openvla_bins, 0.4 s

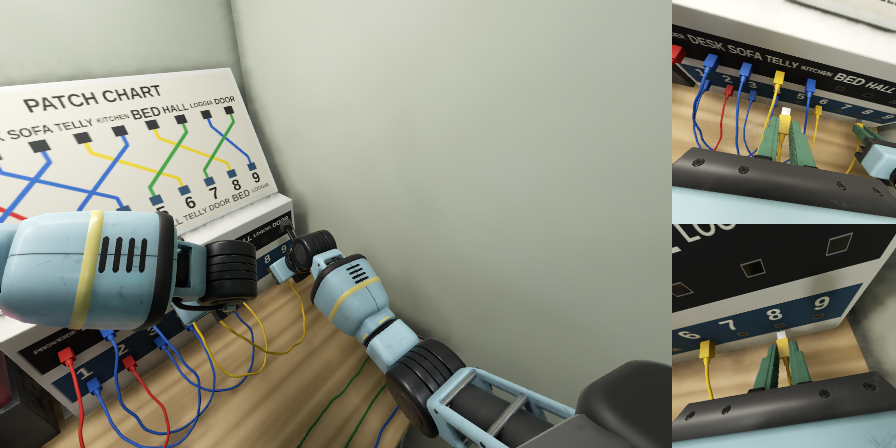R -150 127 748, -51 36 78, 66 -42 62, 15. L -242 142 519, -51 38 77, 65 -42 64, 15. Base. Head -22 34. Camera 603, 0 -83 -56

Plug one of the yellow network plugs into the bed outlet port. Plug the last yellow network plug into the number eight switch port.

119 124 135 126 127 125 0 128 128 128 128 128 128 0 128 128 128 128 128
